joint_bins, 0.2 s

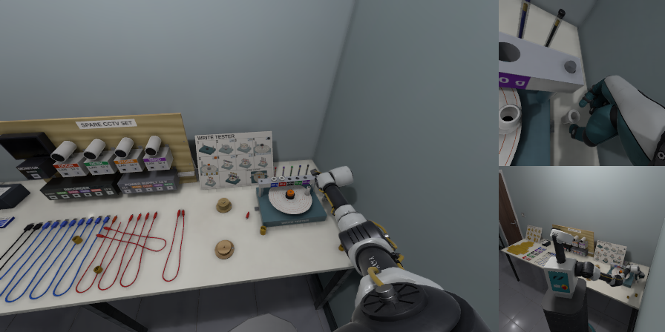R joints 26 42 49 18 -50 32, 458 -679 68, 0 0 -100, 64 -77 0, 21, tips 15 22 124, 15 71 125, 6 43 74, -10 40 66, -21 39 59. Torso joints 423. Base. Camera 70 -46 738, 70 -35 -62, -45 -89 0

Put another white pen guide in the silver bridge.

134 125 115 126 136 124 52 128 129 128 128 126 128 128 128 128 128 128 128 128 128 128 128 128 128 128
